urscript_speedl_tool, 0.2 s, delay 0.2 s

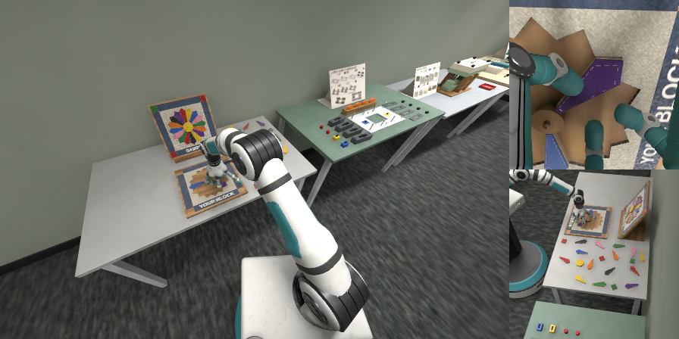R -189 749 568, 3 100 1, -43 2 -90, 39, tips 0 -28 132, 109 -35 132, 16 21 133, -16 22 133, -109 -35 133. Base. Camera 797, 0 75 66, 100 0 0

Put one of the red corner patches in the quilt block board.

speedl(in_tool([0.000, 0.000, 0.000, 0.00, 0.00, 0.00]), a=5)
rq_move(191)
set_thumb([0.000, 0.000, 0.000])
set_index([0.000, 0.000, 0.000])
set_middle([0.000, 0.000, 0.000])
set_ring([0.000, 0.000, 0.000])
set_little([0.000, 0.000, 0.000])
set_base([0.000, 0.000, 0.00])
